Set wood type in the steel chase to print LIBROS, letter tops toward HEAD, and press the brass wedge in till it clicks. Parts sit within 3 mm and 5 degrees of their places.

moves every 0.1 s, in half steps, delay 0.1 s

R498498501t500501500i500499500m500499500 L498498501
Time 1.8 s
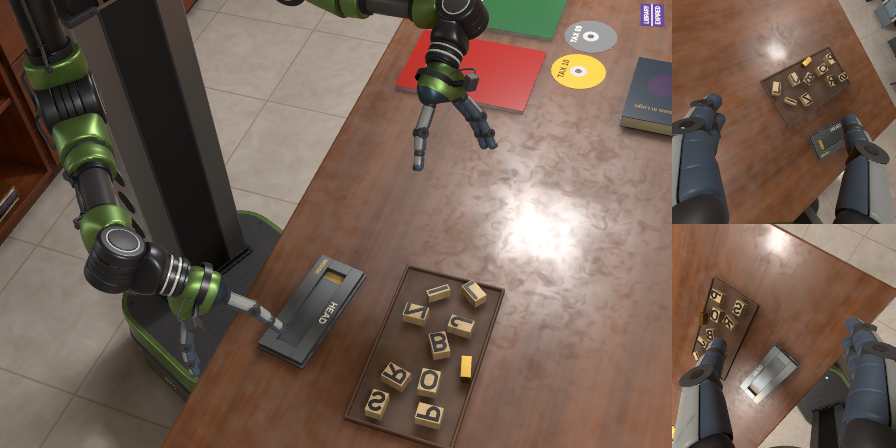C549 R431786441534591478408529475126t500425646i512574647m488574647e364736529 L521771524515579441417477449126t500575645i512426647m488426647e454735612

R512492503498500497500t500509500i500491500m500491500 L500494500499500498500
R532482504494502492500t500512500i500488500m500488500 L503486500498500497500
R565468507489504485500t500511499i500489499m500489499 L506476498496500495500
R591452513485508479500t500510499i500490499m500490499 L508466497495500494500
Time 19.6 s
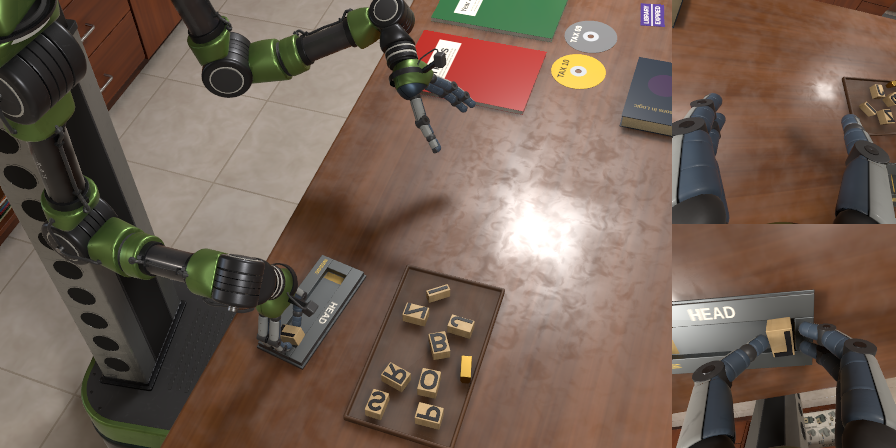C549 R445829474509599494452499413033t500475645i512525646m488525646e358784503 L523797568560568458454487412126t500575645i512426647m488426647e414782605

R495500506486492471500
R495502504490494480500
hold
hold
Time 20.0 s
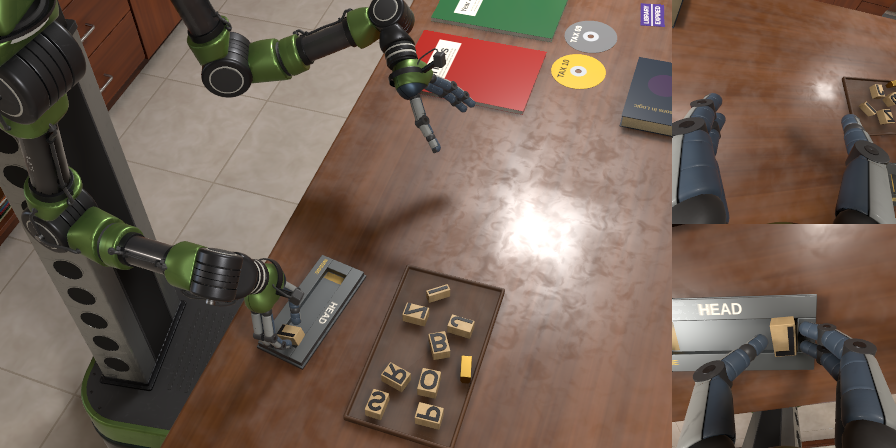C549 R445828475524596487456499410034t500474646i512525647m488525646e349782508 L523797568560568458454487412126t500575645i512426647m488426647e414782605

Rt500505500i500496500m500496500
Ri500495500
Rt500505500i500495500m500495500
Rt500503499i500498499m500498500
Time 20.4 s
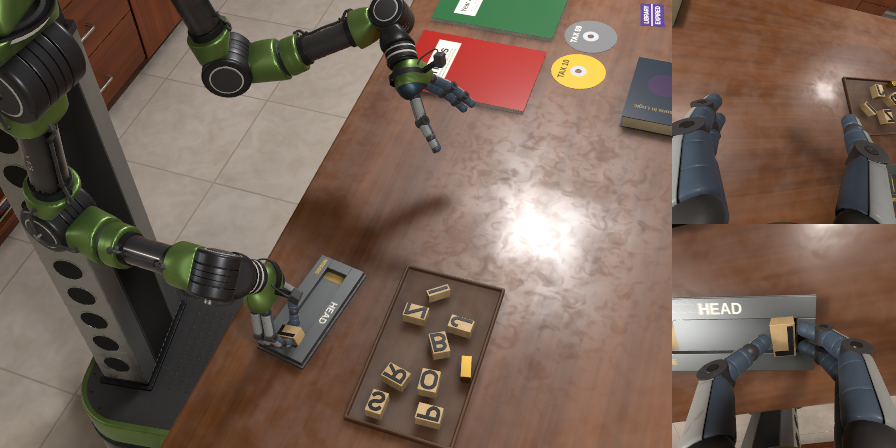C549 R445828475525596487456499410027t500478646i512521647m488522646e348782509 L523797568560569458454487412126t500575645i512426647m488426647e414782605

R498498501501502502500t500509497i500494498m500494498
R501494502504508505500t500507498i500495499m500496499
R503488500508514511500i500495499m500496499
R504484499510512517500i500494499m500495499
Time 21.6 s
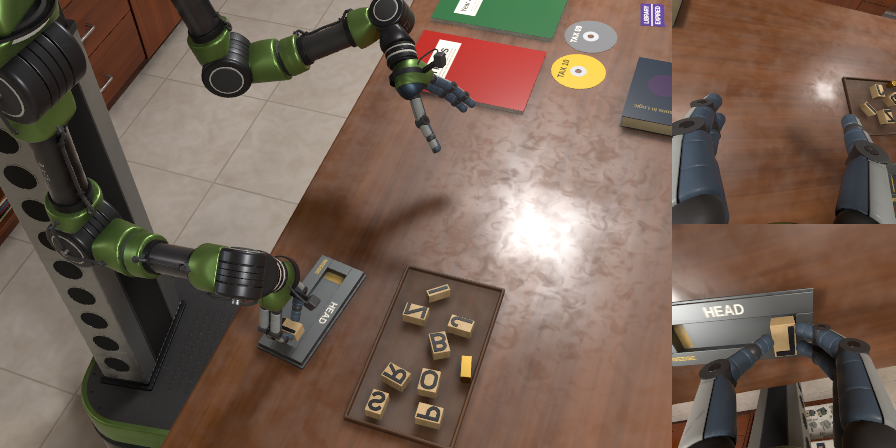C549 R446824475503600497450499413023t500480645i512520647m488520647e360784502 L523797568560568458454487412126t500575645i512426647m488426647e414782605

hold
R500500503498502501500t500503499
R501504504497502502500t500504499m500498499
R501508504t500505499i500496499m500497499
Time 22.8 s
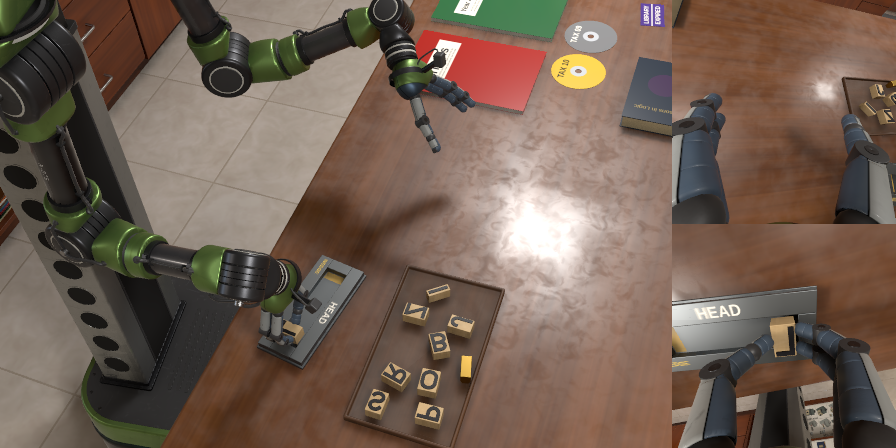C549 R446827476501600497449497414022t500480645i512520647m488520646e360784502 L523797568560568458454487412126t500575645i512426647m488426647e414782605

R503512493507500513500
R499508491i500497499
R497504492m500498500
R495500494
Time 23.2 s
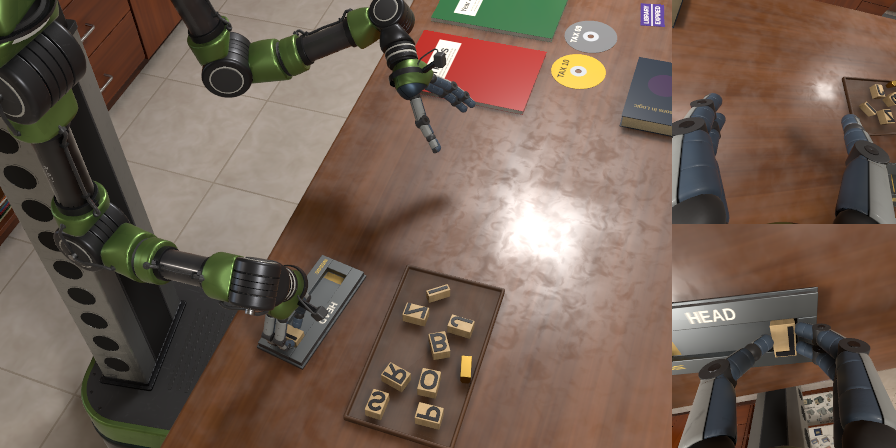C549 R446829474495600500449497414023t500480645i512520647m488520646e364785499 L523797568560569458454487412126t500575645i512426647m488426647e414782605

hold
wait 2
Rt500502499
Rt500501500i500499500m500499500
Rt500499500i500501500m500501500
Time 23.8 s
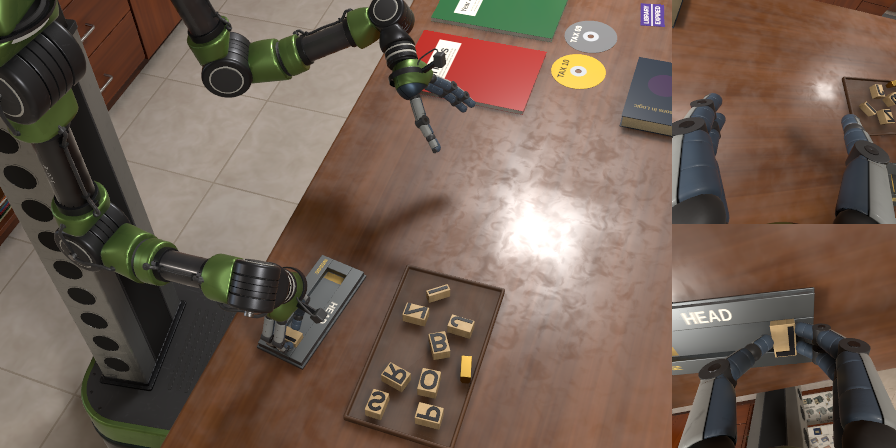C549 R445829474495600500449497414024t500479645i512520647m488520647e364785499 L523797568560568458454487412126t500575645i512426647m488426647e414782605

Rt500498500i500502500m500502500
Rt500497500i500504500m500504500
Rt500496500i500504500m500504500
hold
hold
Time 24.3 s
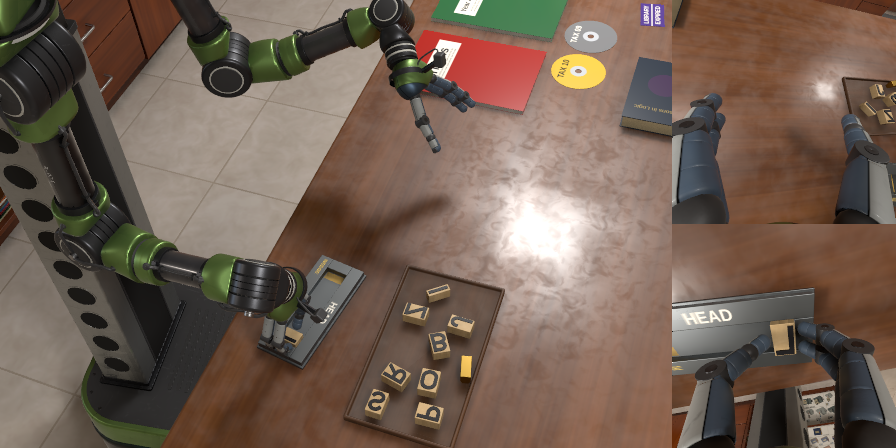C549 R446829474495600500449497414031t500476645i512524647m488524647e364785499 L523797568560568458454487412126t500575645i512426647m488426647e414782605

R498496501t500499500
R501480502500500497500
R508462504499496491500
R531452512492486469500
R559452524486476446500t500504500i500495500m500496500
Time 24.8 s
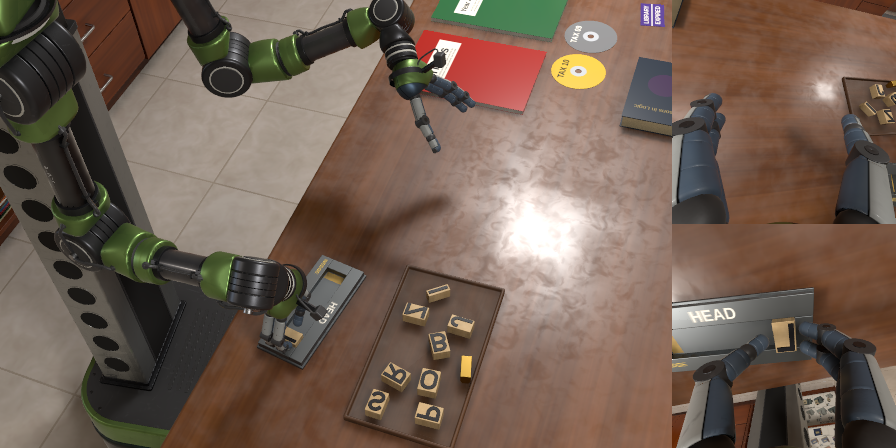C549 R446826474496600500450498414033t500474645i512525647m488525647e364785499 L523797568560568458454487412126t500575645i512426647m488426647e414782605

R590456536482464427500t500505500m500495500
R613458544480456421500i500495500m500495500
R632466545478450429500t500503499i500497499m500497499
R643476547480450448500t500509497i500493498m500493498
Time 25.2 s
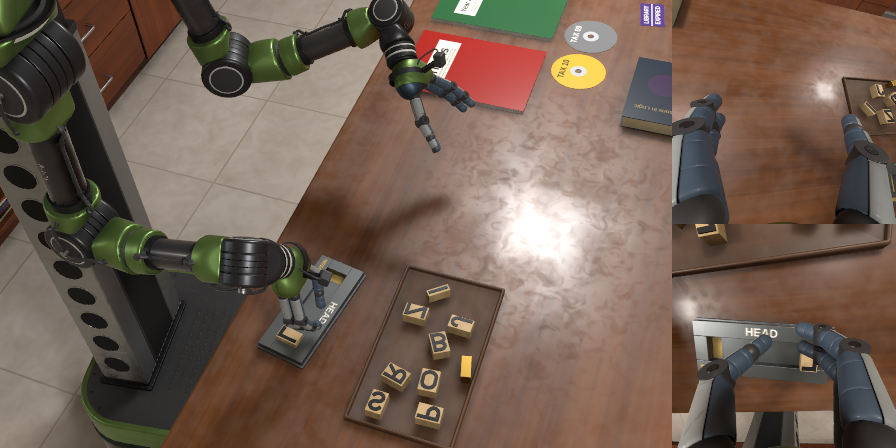C549 R460819479533594493467504406025t500479645i512520647m488521647e359784501 L523797568560568458454487412126t500575645i512426647m488426647e414782605

R651488548482448479500t500502499i500498499m500498499
R652498550485450506500t500505499i500495499m500496499
R647508546486452535500t500496502i500503501m500502501
R635514543489456553500
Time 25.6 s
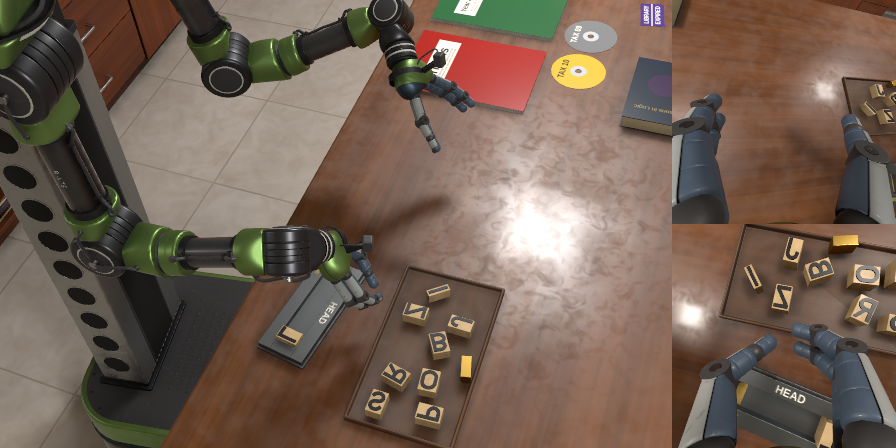C549 R486816487552586496497496400015t500484644i512516645m488517645e376785495 L523797568560569459454487412126t500575645i512426647m488426647e414782605

R615516535491462559500
R590516529494468556500
R562518521496476545500
R542516514499484533500
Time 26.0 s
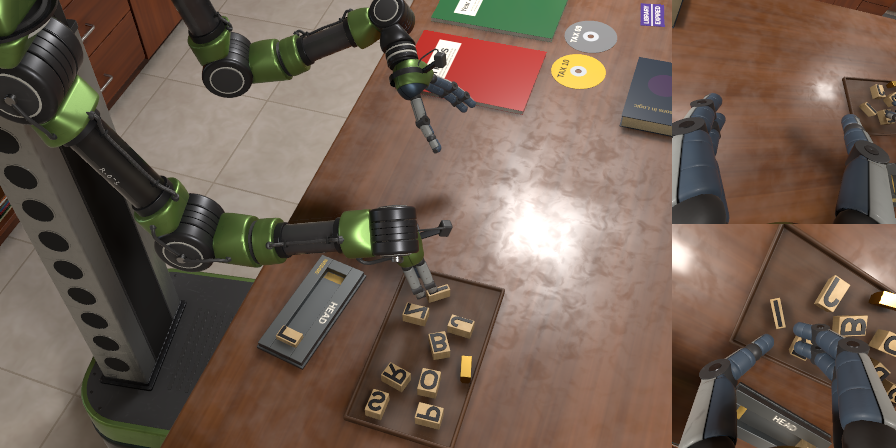C549 R507820493523597499523494403021t500480645i512519646m488518646e414774490 L523797568560569459454487412126t500575645i512426647m488426647e414783605

R521512509500492520500
hold
hold
hold
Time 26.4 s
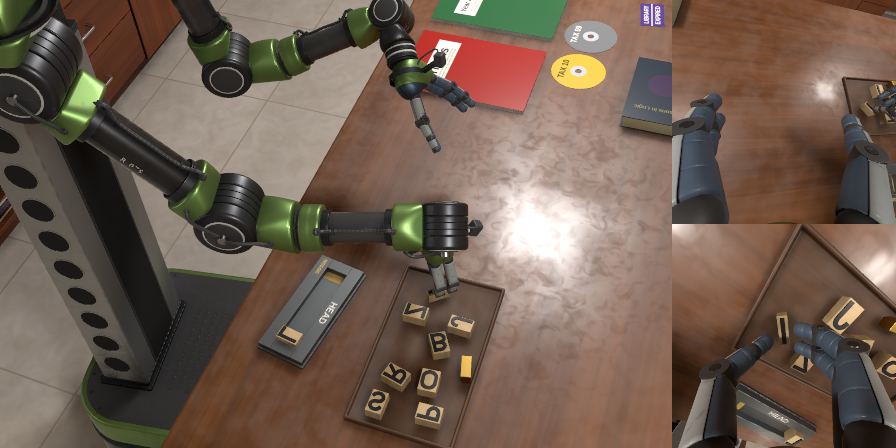C549 R513822495507600500530498405021t500480645i512519646m488518646e428764489 L523797568560569458454487412126t500575645i512426647m488426647e414783605

hold
R499512498499500506500
R499526498499500513500
R499534498
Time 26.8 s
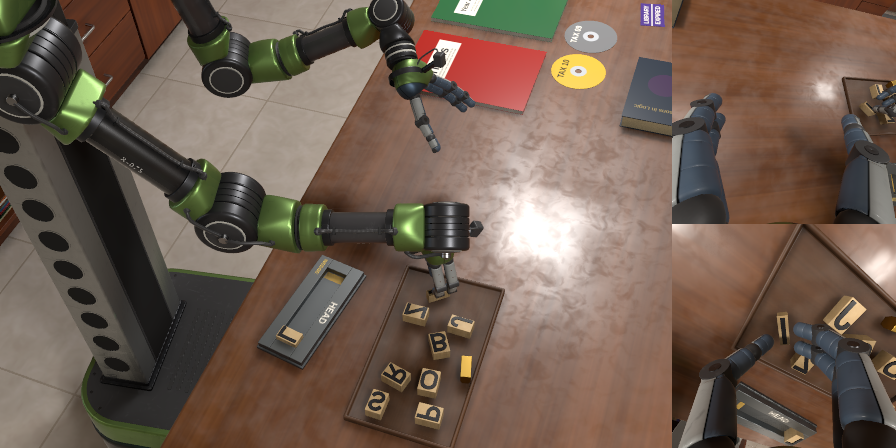C549 R513823495505600500530498405021t500480645i512519646m488518646e429764489 L523797568560568458454487412126t500575645i512426647m488426647e414783605

R497534500
R497526500
R497518500500500500500t500504500i500496500m500497500
Rt500505500m500496500
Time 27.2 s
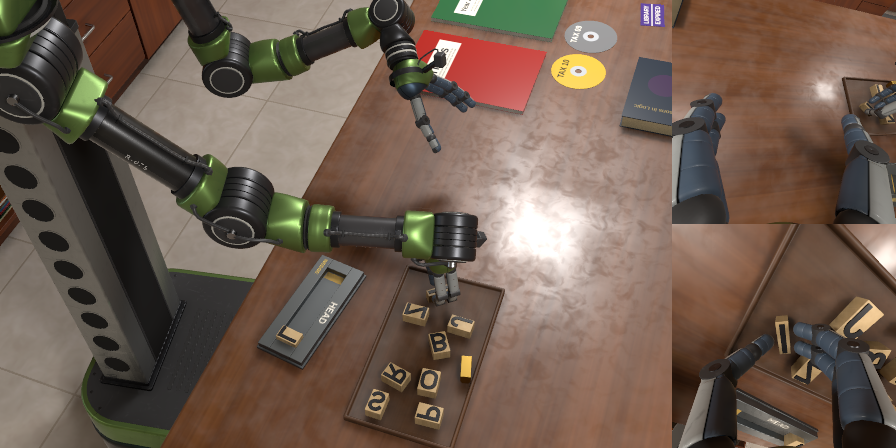C549 R513829495501600500530500405021t500480645i512519646m488518646e432760489 L523797568560568458454487412126t500575645i512426647m488426647e414783605

Rt500505500i500495500m500496500
Rt500503499i500498500m500498500
Rt500509497i500493498m500493498
Rt500511495i500491497m500491497
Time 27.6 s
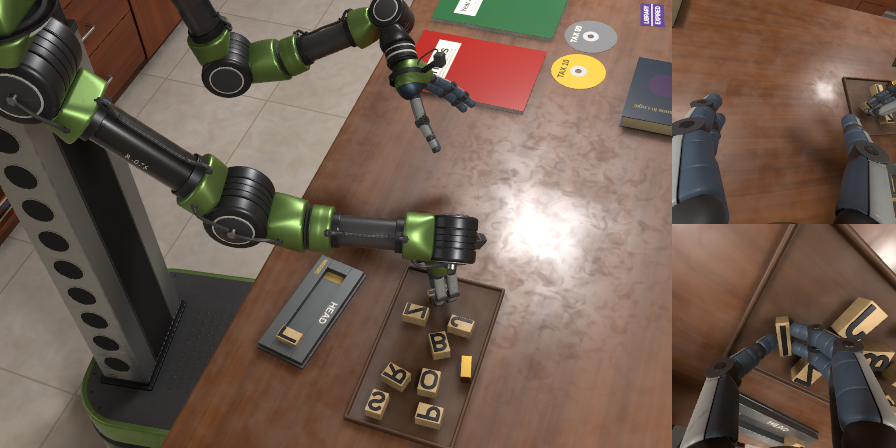C549 R513830495501600500531500405012t500485645i512515646m488515646e433760489 L523797568560568458454487412126t500575645i512426647m488426647e414783605

R497496500m500492497
R497482500t500508496
R494466499500500497500t500507497
R485452496501504487500t500507498m500493498
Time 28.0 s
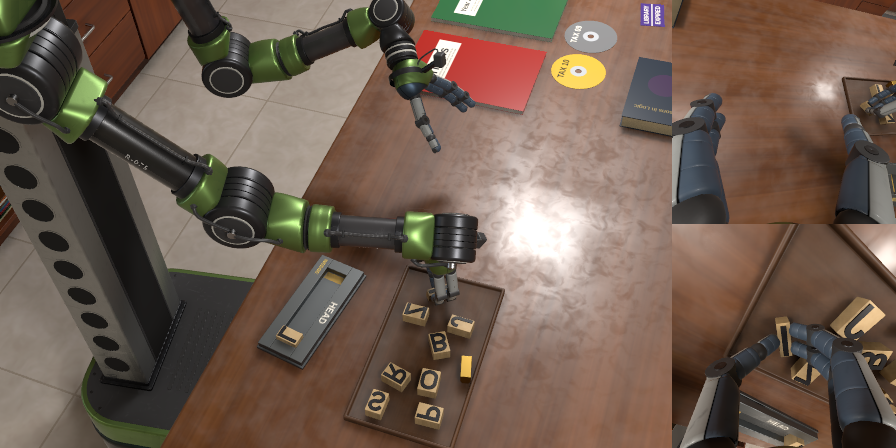C549 R513828495501600500531500405009t500487644i512513646m488514646e432760489 L523797568560568458454487412126t500575645i512426647m488426647e414783605

R468448493501510474500t500509497
R447454492501518457500
R429462490503524446500
R408470485506530436500t500507498i500494498
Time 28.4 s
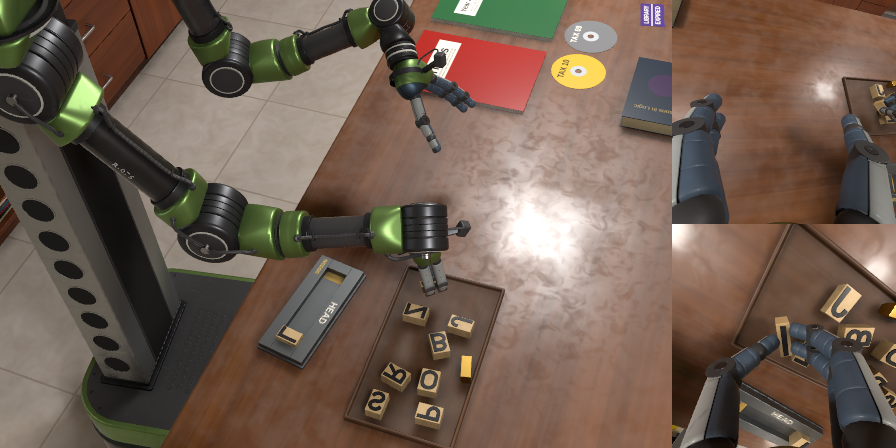C549 R508820494518598499524495403009t500487644i512513646m488514646e420770489 L523797568560569458454487412126t500575645i512426647m488426647e414783605

R389472484510536431500t500506498m500494498
R368474477514544438500i500495498m500495498
R351480475519550452500t500505498
R343490471521554482500i500496498m500496498
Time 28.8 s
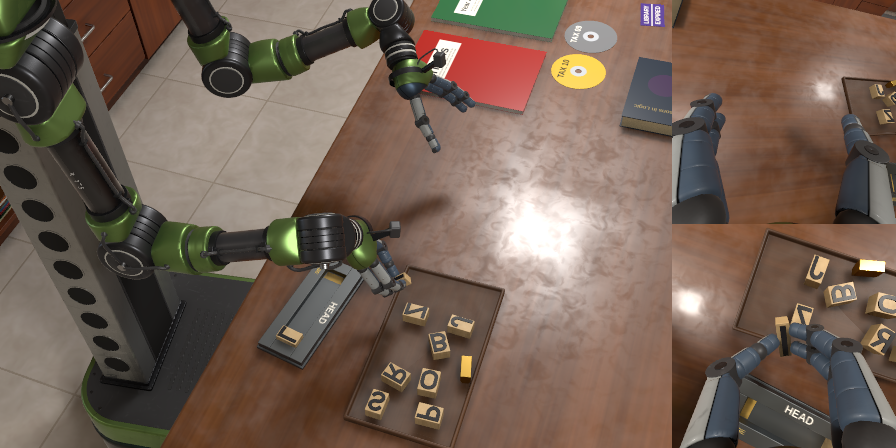C549 R490815491552585497500496400010t500487645i512513646m488513646e383784494 L523797568560568458454487412126t500575645i512426647m488426647e414783605

R340506470525556517500
R357518473522554548500
R376528476521550566500t500506498i500494498m500495498
R404532480515540568500t500507497i500493498m500494498
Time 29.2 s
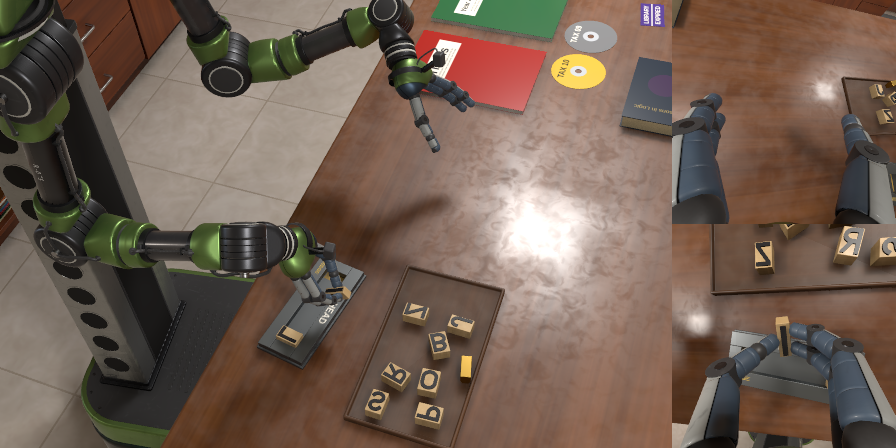C549 R463817487542591493468507406010t500486645i512514646m488514646e355784502 L523796568560568458454487412126t500575645i512426647m488426647e414782605

R429532484512532561500t500508497m500493498
R456526490508520541500
R476514495
hold
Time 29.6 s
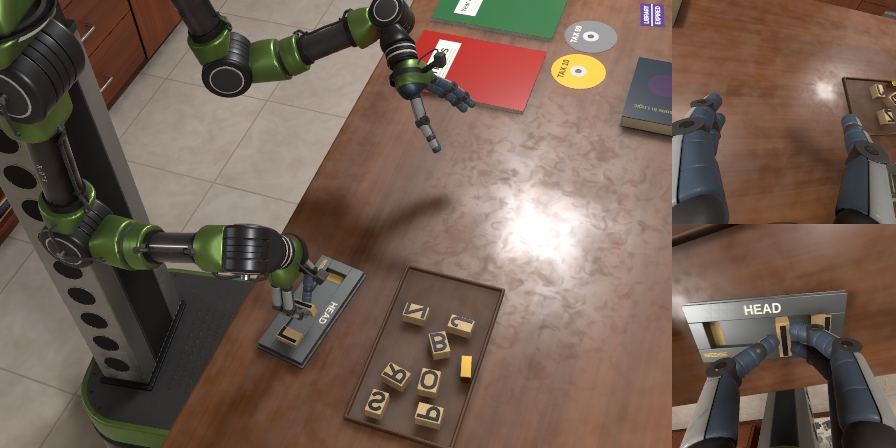C549 R451822484510599495451501413009t500487645i512513646m488513646e357784501 L523797568560569458454487412126t500575645i512426647m488426647e414782605

Rt500506498i500494498m500494498
R499500498498500501500
R500500500m500495498
Rt500506498i500495498
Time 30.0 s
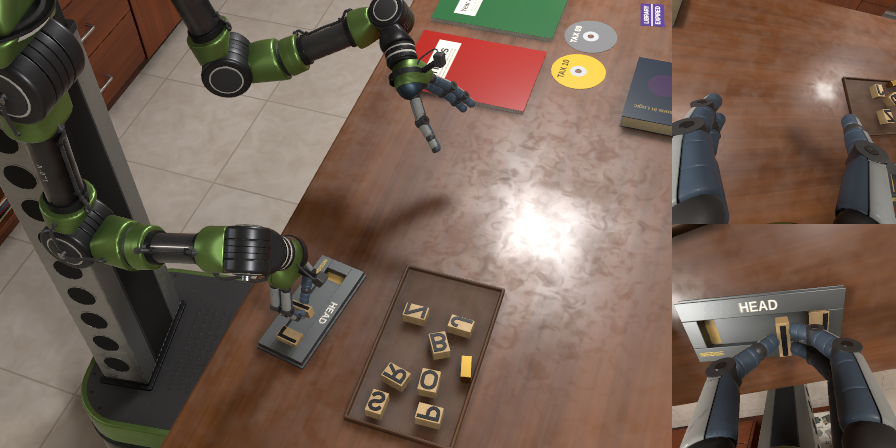C549 R451822484508600495450500413010t500486645i512513646m488513646e358784501 L523797568560568458454487412126t500575645i512426647m488426647e414782605

Rt500505498
R498506501496502501500
R500514503491502504500
R501522504489502505500t500506498
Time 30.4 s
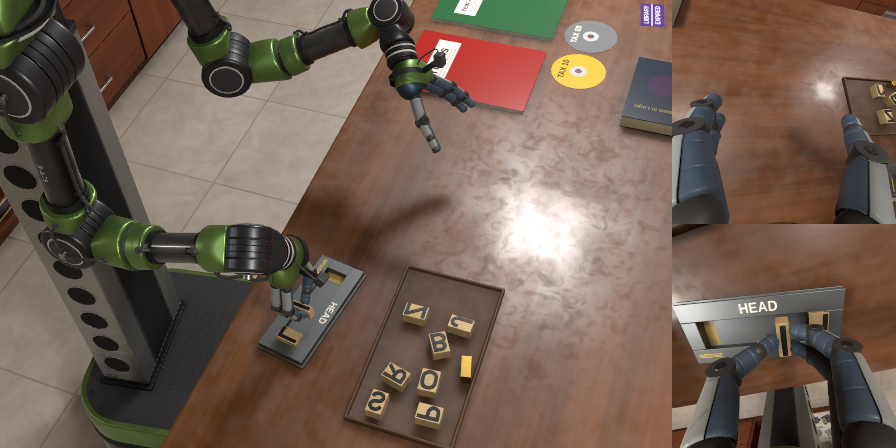C549 R451823484507600494450498414010t500486645i512513646m488513646e358784501 L523797568560568458454487412126t500575645i512426647m488426647e414782605

R500520503492502503500
R498516501
R498512501
R497506502
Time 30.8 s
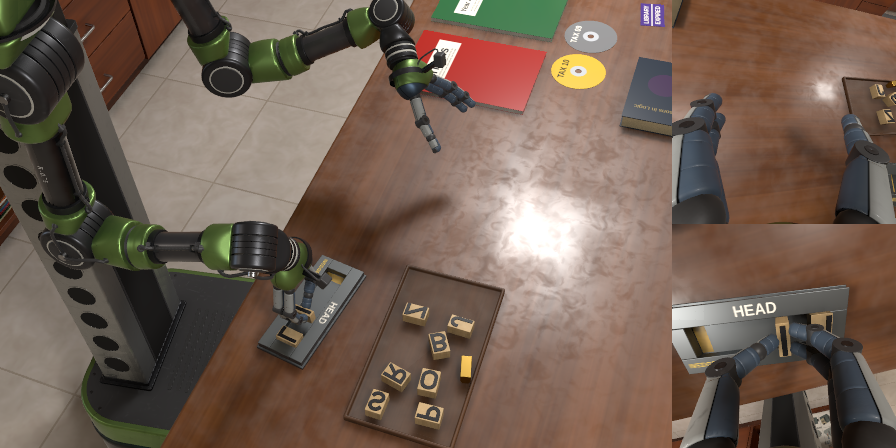C549 R451826485505599489449494414010t500486645i512513646m488513646e357784500 L523797568560569458454487412126t500575645i512426647m488426647e414782605

R497502502
R496502501501500502500
R499506498505500506500
R500510497505500511500
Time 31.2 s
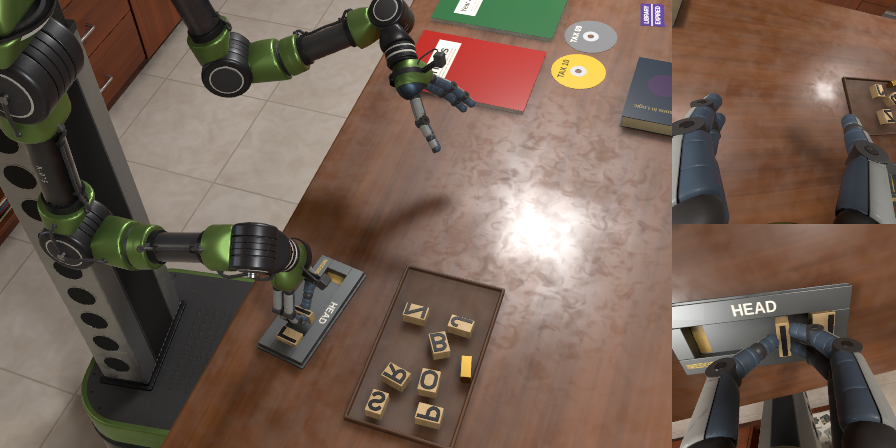C549 R451827485505599490449494414010t500486645i512513646m488513646e357784500 L523797568560568458454487412126t500575645i512426647m488426647e414782605

R505514496507500513500
R503514498504500509500
R502508499504500505500
hold
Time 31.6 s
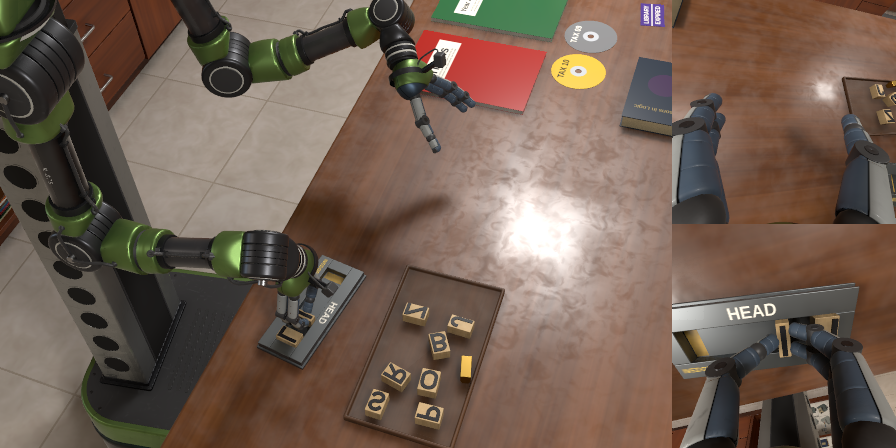C549 R451829484499600493449493414010t500486645i512513646m488513646e361785499 L523797568560569458454487412126t500575645i512426647m488426647e414782605

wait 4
R500500500
hold
hold
R500500500
Rt500503499i500498499m500498499
Rt500499500i500501500m500501500
Rt500498500i500502500m500502500
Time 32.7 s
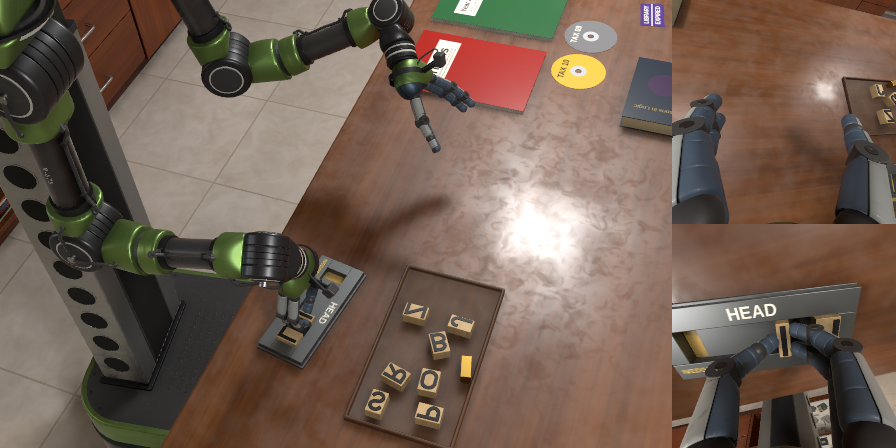C549 R451830485498600494449494414010t500486645i512513646m488514646e362785499 L523797568560568458454487412126t500575645i512426647m488426647e414782605

Rt500497500i500503500m500503500
Rt500497500i500503500m500503500
Rt500497500
Ri500502500
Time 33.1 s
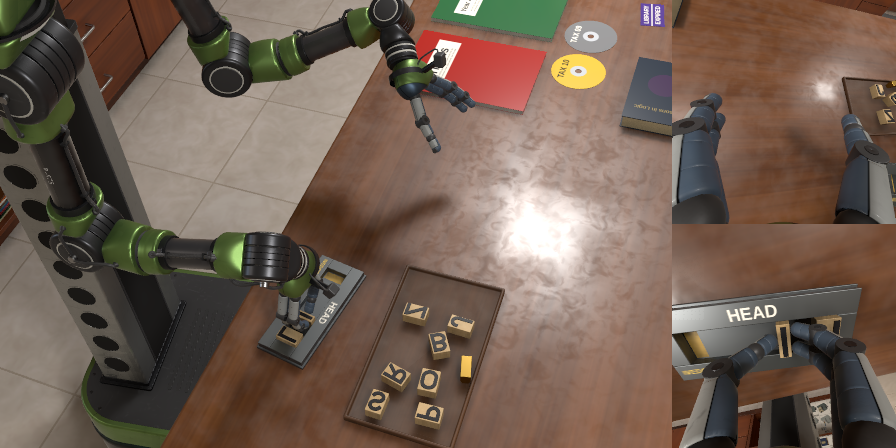C549 R451830484498600494449494414015t500484645i512516646m488516646e362785499 L523797568560569458454487412126t500575645i512426647m488426647e414782605

Rt500498500m500501500
R500486500499498498500
R502468499499492496500i500501500m500501500
R510456497496476481500
R520458493493454466500t500497500i500503500m500503500
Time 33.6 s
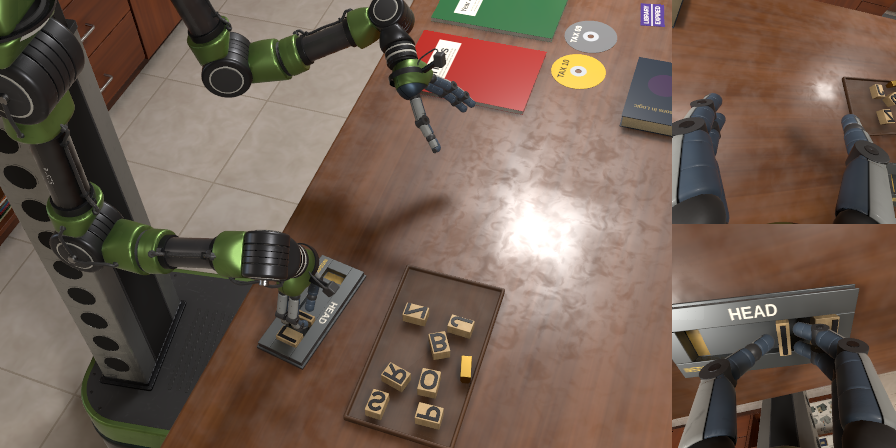C549 R452828484499600493450494413021t500480645i512518646m488518646e362785499 L523797568560568458454487412126t500575645i512426647m488426647e414782605

R529464492484432450500t500489500i500511500m500511500
R536468489473416443500t500487500i500513500m500513500
R542470487461410442500
R547472486450408445500
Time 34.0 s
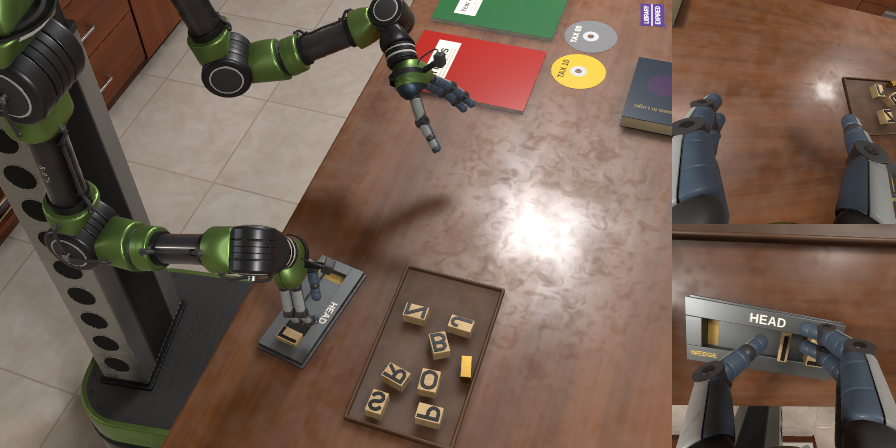C549 R457821483527596489481494402038t500471645i512527646m488527646e359784500 L523797568560568458454487412126t500575645i512426647m488426647e414782605

R549476486440410452500
R551478488432412458500
R554480486425416465500
R555482484418420473500
